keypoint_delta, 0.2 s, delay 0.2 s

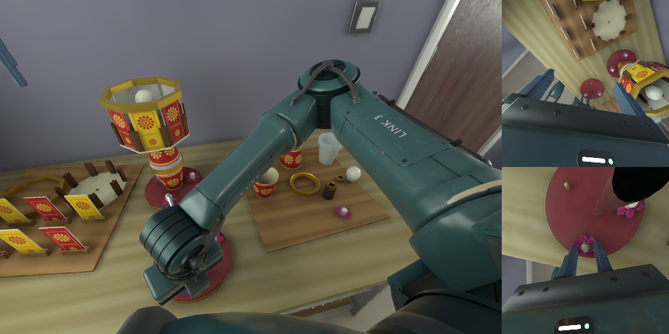R -114 438 165, -11 98 14, 77 0 64, 30. L -391 111 284, 0 100 0, 59 0 81, 110. Base. Head -24 41. Camera 484, 0 66 75, 100 0 0

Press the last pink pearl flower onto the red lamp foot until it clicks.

R535468524501501492516501494 L500500500 B500500500
